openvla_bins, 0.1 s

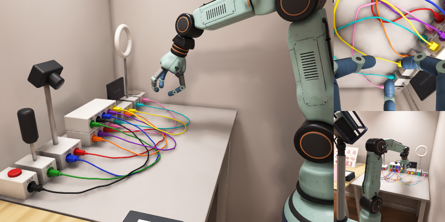R -17 -77 1074, -37 81 45, -87 -47 12, 43, tips 0 -32 139, 24 14 137, -24 14 138. Base. Camera 446, -2 -94 -35

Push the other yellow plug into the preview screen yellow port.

137 123 115 126 129 127 107 128 128 128 128 128 128 128 128 128 128 128 128
